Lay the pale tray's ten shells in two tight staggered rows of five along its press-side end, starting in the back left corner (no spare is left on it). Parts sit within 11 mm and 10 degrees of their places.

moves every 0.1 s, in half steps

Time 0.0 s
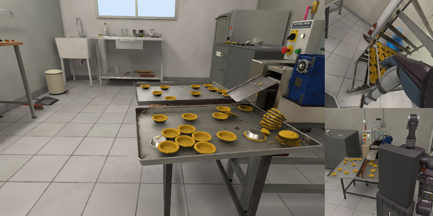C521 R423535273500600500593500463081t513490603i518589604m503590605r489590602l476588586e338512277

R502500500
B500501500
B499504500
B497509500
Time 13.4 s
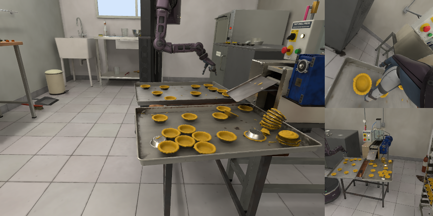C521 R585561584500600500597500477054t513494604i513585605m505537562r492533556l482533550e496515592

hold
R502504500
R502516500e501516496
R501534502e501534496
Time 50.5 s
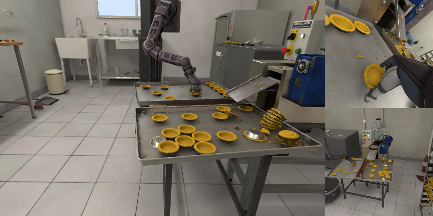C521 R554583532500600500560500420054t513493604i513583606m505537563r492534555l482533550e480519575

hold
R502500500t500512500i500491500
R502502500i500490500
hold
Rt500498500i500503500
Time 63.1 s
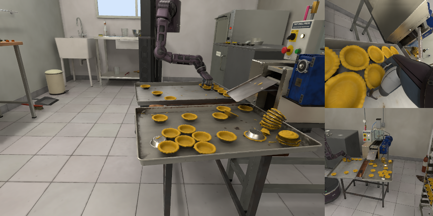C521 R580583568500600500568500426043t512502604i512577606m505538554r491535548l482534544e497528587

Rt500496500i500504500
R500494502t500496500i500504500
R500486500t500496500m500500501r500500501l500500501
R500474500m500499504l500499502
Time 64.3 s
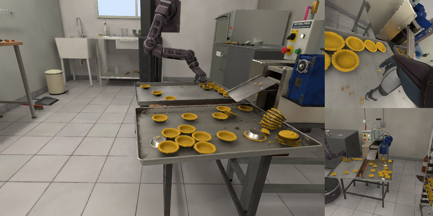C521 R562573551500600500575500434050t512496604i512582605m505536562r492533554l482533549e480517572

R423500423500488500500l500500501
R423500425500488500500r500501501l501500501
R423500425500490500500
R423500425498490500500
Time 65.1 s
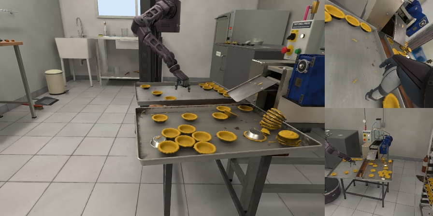C521 R531574519500600500585500448050t512496604i512582605m505536562r492534555l482533550e466486553

R425500427500488500500
R430502430500490500500
R439504437498490500500
R454506452498490500500
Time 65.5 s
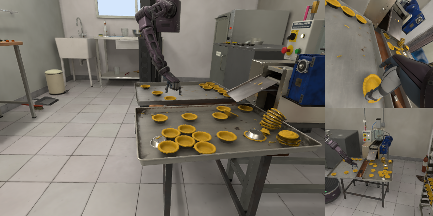C521 R517574505501600499589499455050t512496604i512582605m505536562r492534555l482533550e475475544

R467512474500492502500
R483512492501496502500
hold
hold
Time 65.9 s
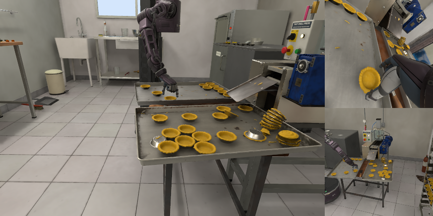C521 R514576502500600500590500457050t512496604i512582605m505536562r492534555l482533550e477477544

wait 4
R501498504
hold
hold
R501498502
hold
hold
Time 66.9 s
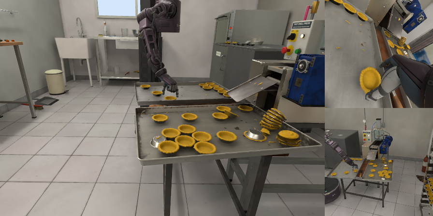C521 R514576503500600500590500457050t512496604i512582605m505536562r492534555l482533550e477477544

R501514502t500497500i500503499
R501530502
R501534504i500502500
R500524502
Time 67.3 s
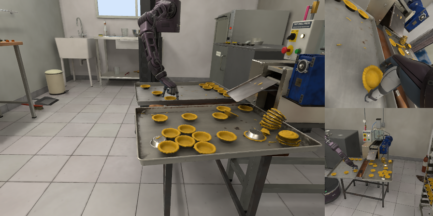C521 R514581503500600500590500457055t512493604i512585605m505536562r492534555l482533550e478482545

R500512502
hold
R501498502
hold
hold
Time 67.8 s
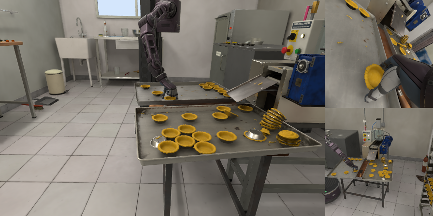C521 R514583503500600500590500457055t512493604i512585605m505536562r492534555l482533550e479484546

hold
Rt500507500i500495500
R500500502t500513500i500489500
Rt500512500i500489500
R501500502t500502500i500499500
Rt501505501i501496501m500500498r500500498l500500499
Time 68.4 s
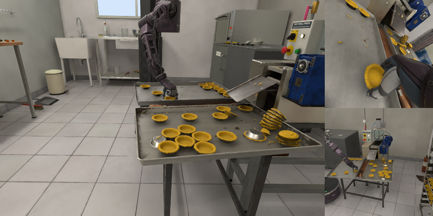C521 R514583503500600500590500457042t512502604i512577605m505536562r492534555l482533550e479484546

Ri501495501m500500497l500500498
R500492502t500508500i500492500r500500497
R500486502i500492500m500500497l500500498
R500472502m500500497r500500498l500500498
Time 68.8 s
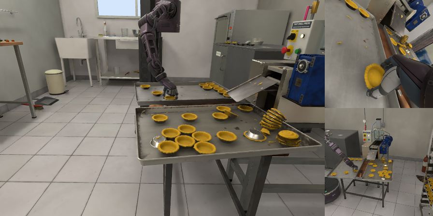C521 R514582503500600500590500457041t513502604i512576605m505536559r492534553l482533548e479483545

R503462503r500500498
R514460509500502500500m500500497r500500498l501501498
R530466521500506500500
R553476539500510500500r500501498l500501498
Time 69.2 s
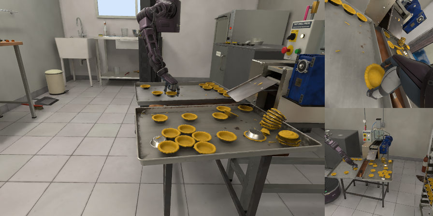C521 R517575504500600500589500455041t512502604i512576605m505537555r492534551l483534545e477475543

R572486554500512500500
R584492563500512500500e462546532
R588494563500512498500
R593494561499514498500m500501499r500501499
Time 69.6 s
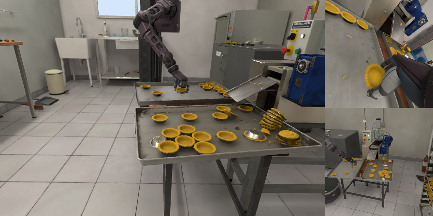C521 R533573516500600500585500448041t512502604i512576605m505536555r492535549l482534544e470482549

R594496563500514500500
R596498563500514500500
R596498565500514500500
R594498565500512500500
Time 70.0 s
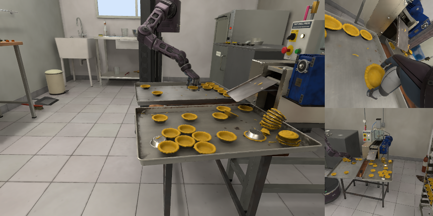C521 R552573529500600500580500440042t512502604i512576605m505537554r492535548l482534544e474500558

R594500565500512500500
R594502565500512500500
R592502564500514500500
R585506559500514500500
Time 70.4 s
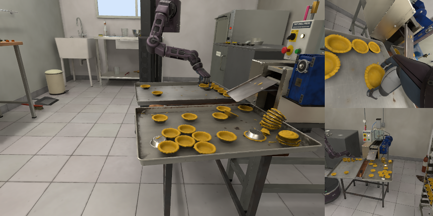C521 R571573542500600500574500433042t512502604i512576605m505537554r492535548l482534544e488515566

R574510552500512500500
R556512540500510498500
R537514527499508498500
R517510514
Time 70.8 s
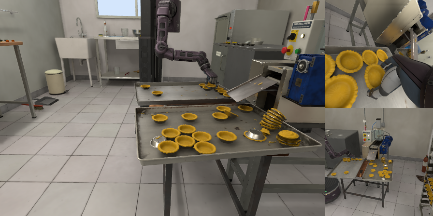C521 R583575550500600500568500427042t512502604i512576605m505537554r492535548l482534544e500522574

R505504505500502500500
hold
hold
R500498502
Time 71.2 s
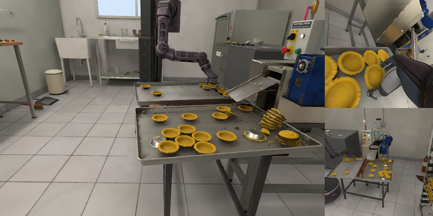C521 R584576550500600500568500426042t512502604i512576605m505537554r492535548l482534544e501523575

R500506502
R500522502
R500530502
R500526502
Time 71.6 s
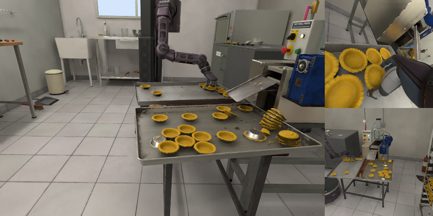C521 R584580551500600500568500426042t512502604i512576605m505537554r492535548l482534544e501524576

R500518500
R502512500
hold
hold
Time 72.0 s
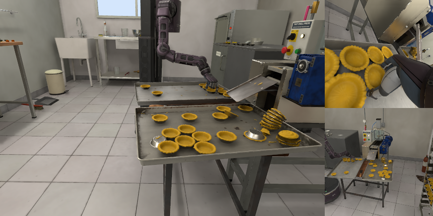C521 R584583550500600500568500426042t512502604i512576605m505537554r492535548l482534544e502524577

hold
R500500502
Rt500506501i500496501
Rt500502500i500499500
R500500502t500499500i500501500
Rt500496500i500502500
Rt500495500i500504500
R500494500t500494500i500505500m500499504r500499502l500500501
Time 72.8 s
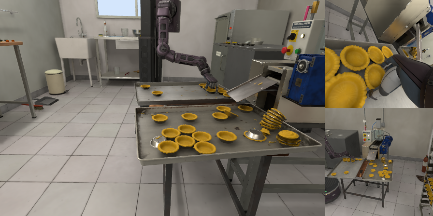C521 R584583551500600500568500426047t512499604i512579605m505537554r492535548l482534544e502524577

R500486500t500497500m500500505r500498503
R500474500m500500505r500499505l500499504
R498466501m500500505e491490484
R486462499r500500503
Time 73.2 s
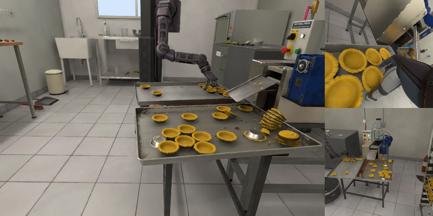C521 R584579551500600500568500426052t512496604i512583605m505537560r492534553l482533547e501523576

R469468493500498502500
R442478486m500500501r500500502l500500501
R420486481500498500500l500500501
R404492480500496500500l500500501
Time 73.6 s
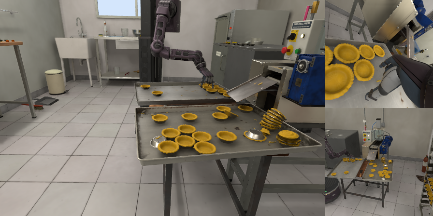C521 R573574548500600500569500427051t512496604i512583605m505537562r492534555l482533549e490519571

R397496476500496500500l501500501
R397500476
R395500476500498500500
R397500476500496500500
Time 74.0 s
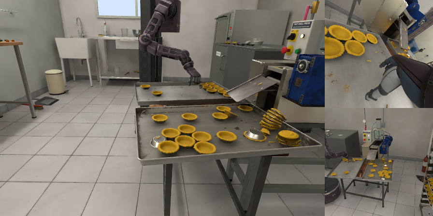C521 R552573543500600500570500429051t512496604i512583605m505537562r492534556l482533550e471509568

R395500476e423432488
R395500476500496502500e431434494
R395500476e438436502
R397500476500498502500e443440507
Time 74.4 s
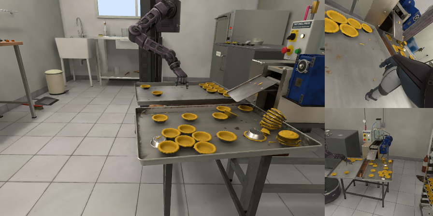C521 R530573537500600500572500431051t512496604i512583605m505537562r492534556l483533550e456496567

R397500476500498500500e451442509
R395500476500496500500e457444510
R397502476e463448510
R406504478498498501500
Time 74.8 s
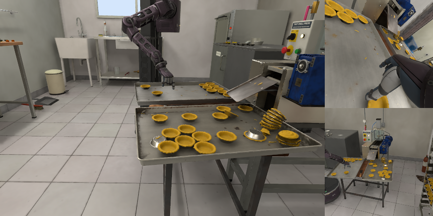C521 R509573532500600501574500432051t512496604i512583605m505537562r492534556l483533550e447484569

R418508483500496502500e478478515
R437512487e486494517
R457514490
R479510493498500500500
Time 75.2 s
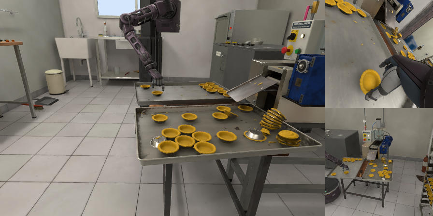C521 R495575529500600500575500434051t512496604i512583605m505537562r492534556l483533550e443481572

hold
hold
hold
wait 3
R504500501
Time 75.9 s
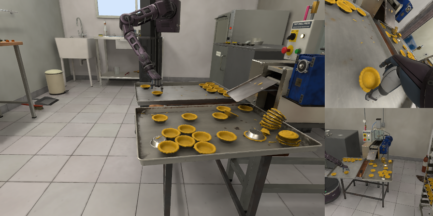C521 R494576529500600500575500434051t512496604i512583605m505537562r492534556l483533550e443482572

hold
R502500500
hold
hold
R501516502t500498500i500502500
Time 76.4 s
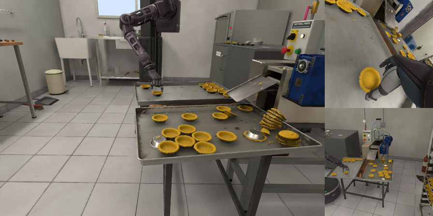C521 R494576528500600500575500434051t512496604i512583605m505537562r492534556l483533550e443482572

R501532502
R502534500
R502524500
R502512500
